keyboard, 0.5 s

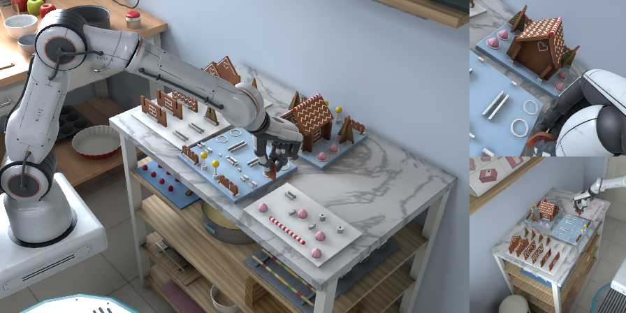R 109 949 1206, 0 100 0, 75 0 66, 2, tips 21 54 176, 33 77 178, 9 77 178, -14 58 82, -30 58 75. Base. Camera 1031, 1 61 79, 100 -1 0

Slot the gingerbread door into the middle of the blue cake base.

> a86 r6 w75 e1 x2 ring 0 1 -1 little 0 1 -2
